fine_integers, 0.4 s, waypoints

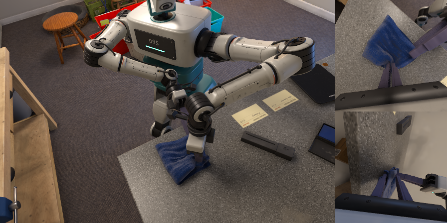R 343 290 39, 56 75 -37, 18 32 93, 34. L 408 359 43, 0 0 -100, -95 -31 0, 6. Camera 743 556 741, -48 -44 -75, -57 81 -11
34301,29018,3856,6782,22238,14865,3432,40783,35920,4340,-25376,18510,-44,585

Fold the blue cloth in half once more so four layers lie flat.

34807,29740,4529,6287,21893,16421,3435,40796,35905,4340,-25341,18560,-39,0
